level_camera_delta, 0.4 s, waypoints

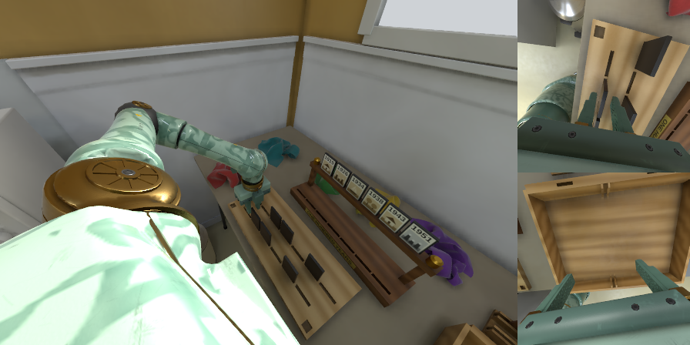R 450 424 -185, 1 100 0, 61 0 -79, 110. L -20 534 388, 0 100 -1, 86 1 52, 26. Base. Camera 1406, 0 68 73, 100 0 0

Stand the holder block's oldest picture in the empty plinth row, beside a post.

R500500500 L497526502501503500474 B500500500
